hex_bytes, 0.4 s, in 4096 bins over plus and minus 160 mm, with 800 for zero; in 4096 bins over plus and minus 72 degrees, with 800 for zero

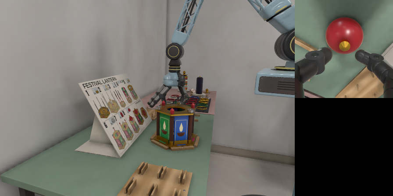R 138 254 985, 0 100 0, -98 0 -20, 37, tips 0 -31 176, 30 125 157, 0 29 178, -30 123 159. Camera 357, 0 21 98, 100 0 0

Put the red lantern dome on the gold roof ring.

81D815942800800800CF78008467FF8008008008007C37FF800800800
